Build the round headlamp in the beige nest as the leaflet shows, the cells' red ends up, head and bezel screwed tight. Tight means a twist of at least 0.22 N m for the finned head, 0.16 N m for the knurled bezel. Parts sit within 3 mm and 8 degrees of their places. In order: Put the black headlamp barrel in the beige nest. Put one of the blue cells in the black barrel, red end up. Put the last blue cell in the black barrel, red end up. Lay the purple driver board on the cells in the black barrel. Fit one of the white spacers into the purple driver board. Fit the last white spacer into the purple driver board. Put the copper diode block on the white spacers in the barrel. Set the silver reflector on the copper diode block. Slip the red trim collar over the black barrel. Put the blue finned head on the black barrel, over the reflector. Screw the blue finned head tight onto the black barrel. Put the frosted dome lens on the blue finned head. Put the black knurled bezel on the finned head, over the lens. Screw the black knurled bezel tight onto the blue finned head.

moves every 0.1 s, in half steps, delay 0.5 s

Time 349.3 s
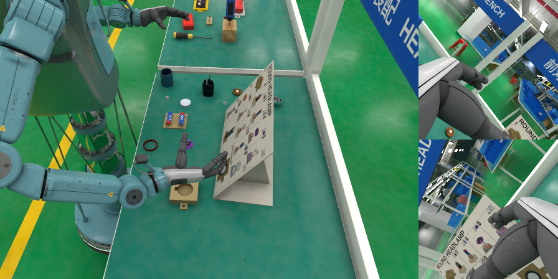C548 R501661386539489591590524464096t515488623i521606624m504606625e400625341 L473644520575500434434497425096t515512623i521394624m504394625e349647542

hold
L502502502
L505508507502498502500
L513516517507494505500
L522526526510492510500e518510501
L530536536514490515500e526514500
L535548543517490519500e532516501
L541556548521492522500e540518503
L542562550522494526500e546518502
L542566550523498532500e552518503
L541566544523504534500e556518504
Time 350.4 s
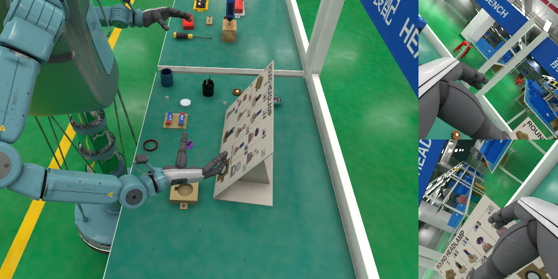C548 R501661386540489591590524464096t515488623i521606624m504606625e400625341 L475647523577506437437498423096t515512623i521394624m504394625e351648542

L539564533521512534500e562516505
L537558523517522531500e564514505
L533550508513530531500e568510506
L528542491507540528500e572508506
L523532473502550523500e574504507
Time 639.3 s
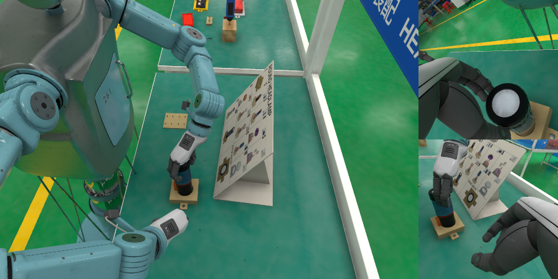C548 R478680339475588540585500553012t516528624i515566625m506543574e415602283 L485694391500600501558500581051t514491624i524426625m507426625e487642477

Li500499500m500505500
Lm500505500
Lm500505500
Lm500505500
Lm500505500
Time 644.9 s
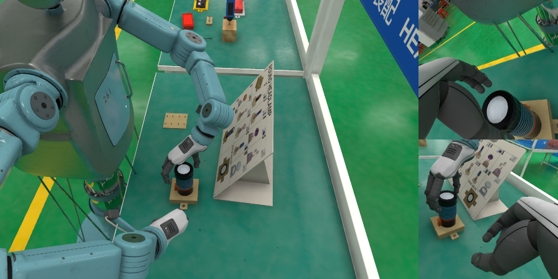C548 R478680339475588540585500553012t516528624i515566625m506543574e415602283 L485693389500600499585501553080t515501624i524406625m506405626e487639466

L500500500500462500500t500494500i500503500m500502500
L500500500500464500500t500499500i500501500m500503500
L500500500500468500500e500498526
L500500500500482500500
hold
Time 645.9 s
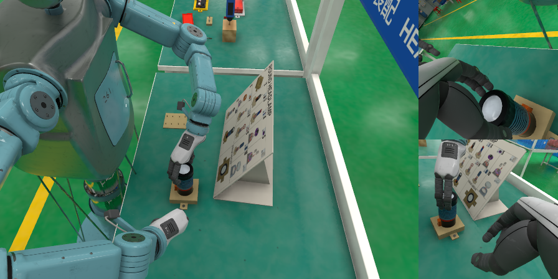C548 R478680339475588540585500553012t516528624i515566625m506543574e415602283 L485694390500600500549500587063t515492624i524414625m506414625e487641479

Lt500501500i500505500m501505500
Li500500501m500505500
Lm500505500
Lt500494500i499502500m500502500
Lt501483499i499509499m500506499
L500500500500498500500t501472496i499514498m499511497
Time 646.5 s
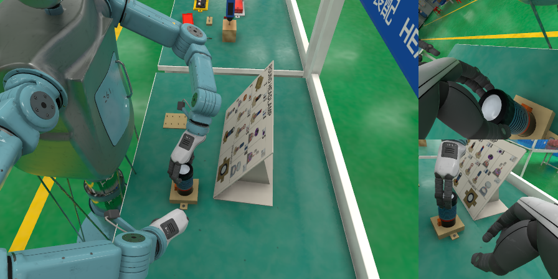C548 R478680339475588540585500553012t516528624i515566625m506543574e415602283 L485694390500600501550500587055t515489624i524420625m506419625e487641479

Lt502470495i499514498m499514496
Lt502469494i499516497m499516496
hold
L500500500i498516497m500515496
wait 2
L500500500500516500500
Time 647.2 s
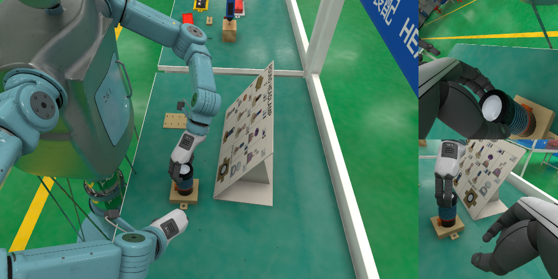C548 R478680339475588540585500553012t516528624i515566625m506543574e415602283 L485694390500600501549500587050t515488624i524422626m506422625e487641479

L500500500500530500500
L500500500500524500500
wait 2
L500502500500514500500t497470493
L500502500500524500500
L500500500500520500500
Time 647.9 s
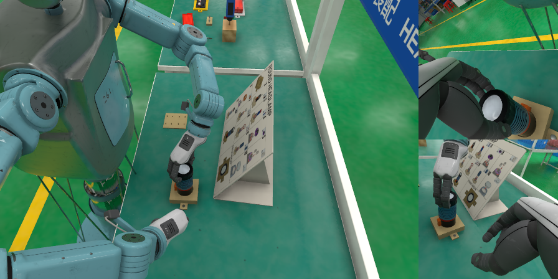C548 R478680339475588540585500553012t516528624i515566625m506543574e415602283 L485694390500600500559500580050t518488625i524423625m505423625e488641477

L500500500
hold
Lt495470494m501514496
hold
L500500500500508500500
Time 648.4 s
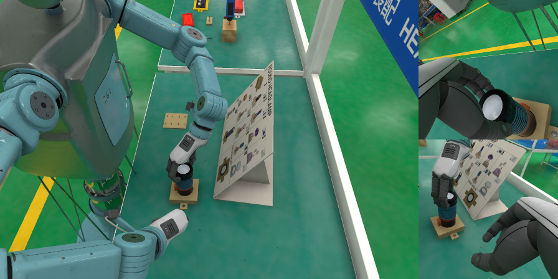C548 R478680339475588540585500553012t516528624i515566625m506543574e415602283 L485694390500600500568500573050t518488624i524423625m505423625e488640474

L500500500500522500500
L500500500500524500500
hold
L500500502500506500500t493470493
hold
Lt491470493
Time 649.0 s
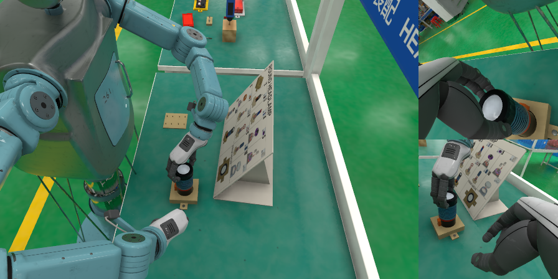C548 R478680339475588540585500553012t516528624i515566625m506543574e415602283 L485694390500600500570500571050t517488624i524423625m506423625e488640473

Lt496478496i500512498m501511497
Lt497492499i500504499m500504499
Lt500501500i500499500m500499500
Lt499501500i500499500m500499500
Lt499502500i500498500m500498500
Lt499502500i500498500m500498500
Lt499505500i500495500m501493500
Lt497509500i500490500m501487500
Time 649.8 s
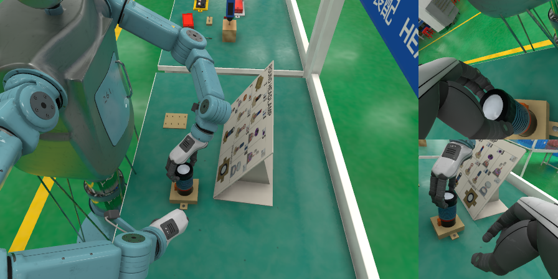C548 R478680339475588541585500553012t516528624i515566625m506543574e415602283 L486694390500600500577500564051t520488624i524422625m505423625e487640470

L500496500t497510500i500487500m501485500
L500478504500496502500t497507500m501490500
L501458512500490504500i500495500
L503458532503474508500
L503470550505458512500t499500500e505492580
L504482562505450514500e498496593
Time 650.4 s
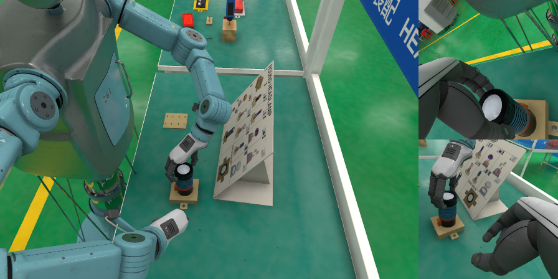C548 R478680339475588540585500553012t516528624i515566625m506543574e415602283 L485694390500600500577500563064t519494624i524415625m506415625e487640470

L504488564505448516500e490498593
L506492562503446516500e484500592
L506494562505448516500
L504494564505448516500
L504492564505448514500
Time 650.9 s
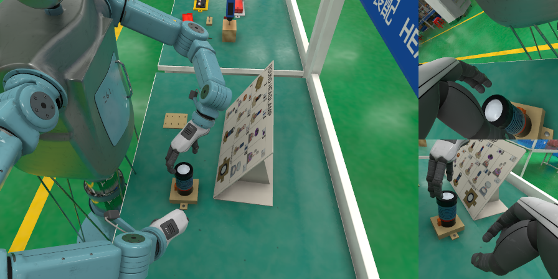C548 R478680339475588541585500553012t516528624i515566625m506543574e415602283 L486686396495600502565502576081t516501624i524405625m506405625e489637480

L504492562505448514500
L503492560505450514500
L503494550503458514500
L503496538503470510500
L502498520503484506500
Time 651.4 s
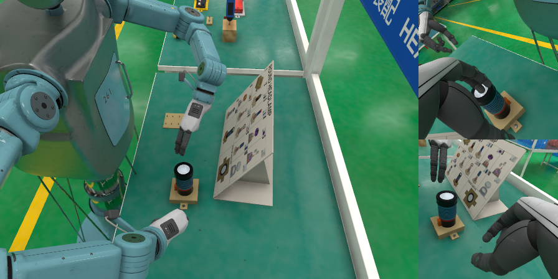C548 R478680339475588541585500553012t516528624i515566625m506543574e415602283 L486683413481598500522504597081t515501624i524405626m506405625e485637504

L501500506500494502500
L500500500
hold
hold
hold
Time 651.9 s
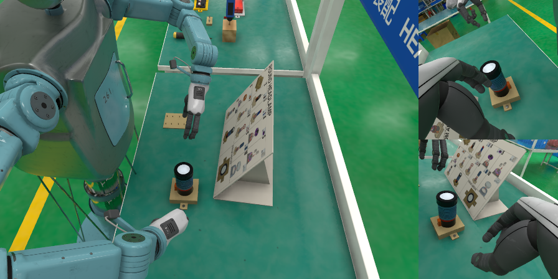C548 R478680339475588541585500553012t516528624i515566625m506543574e415602283 L487682426472596494484501599081t515501624i524405626m506405625e476635522

hold
hold
hold
hold
hold
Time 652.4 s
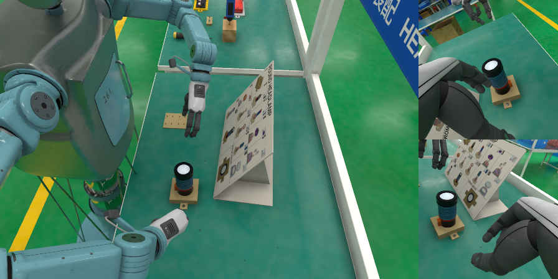C548 R478680339475588540585500553012t516528624i515566625m506543574e415602283 L487681428471595493479500598081t515501624i524405626m506405625e475634523

hold
hold
hold
hold
hold
